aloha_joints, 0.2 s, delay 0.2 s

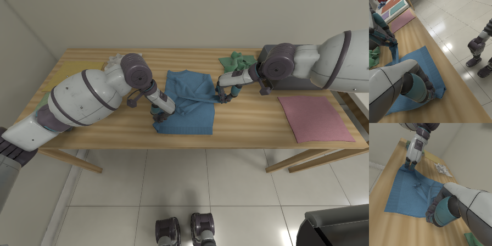R joints 128 69 -121 122 83 -33 -2, 593 -230 887, 0 0 -100, 58 82 0, 0, tips 20 48 154, 29 59 154, 6 63 155. L joints 76 40 -62 119 70 -88 -25, 546 74 842, 2 35 -94, 6 94 35, 0, tips 21 -48 154, 28 -62 155, 5 -60 155. Torso joints 443. Base. Head -6 60. Camera 201 -7 1381, 50 -5 -86, -11 -99 0
[1.330, 0.693, -1.079, 2.070, 1.219, -1.542, -0.433, 0.00, 0.021, -0.048, 0.154, 0.028, -0.062, 0.155, 0.005, -0.060, 0.155, 2.227, 1.209, -2.116, 2.138, 1.441, -0.577, -0.031, 0.00, 0.020, 0.048, 0.154, 0.029, 0.059, 0.154, 0.006, 0.063, 0.155, 0.443, 0.000, 0.000, 0.000, -0.106, 1.044]

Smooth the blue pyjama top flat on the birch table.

[1.387, 0.594, -1.164, 2.042, 1.142, -1.672, -0.342, 0.00, 0.025, -0.081, 0.141, 0.029, -0.042, 0.146, 0.007, -0.051, 0.149, 2.227, 1.210, -2.116, 2.138, 1.441, -0.576, -0.031, 0.00, 0.025, 0.080, 0.140, 0.029, 0.041, 0.146, 0.007, 0.053, 0.150, 0.443, 0.000, 0.000, 0.000, -0.106, 1.044]
